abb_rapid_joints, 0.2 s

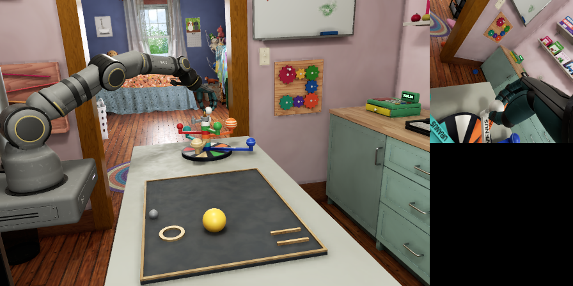R joints -32 59 23 42 -39 42 27, 583 427 166, 10 3 -99, 87 48 11, 21, tips 13 21 104, 18 55 106, 3 55 105. Torso joints 557. Base. Camera 406 -877 421, 14 95 -29, 99 -16 -5
MoveAbsJ [-31.8,58.6,22.7,41.7,-38.8,42.3,27.0], vmax, fine, tool0;
g_MoveTo 21.3;
Set_thumb [12.7,21.4,104.2];
Set_index [17.6,55.4,105.8];
Set_middle [2.8,55.1,105.1];
Set_torso [557.1];
Set_base [0.0,0.0,0.0];

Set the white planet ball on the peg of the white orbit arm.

MoveAbsJ [-32.1,59.3,22.4,41.3,-39.0,42.2,27.0], vmax, fine, tool0;
g_MoveTo 6.4;
Set_thumb [14.0,40.3,98.3];
Set_index [16.9,41.9,101.7];
Set_middle [3.5,49.4,103.2];
Set_base [0.0,0.2,0.0];
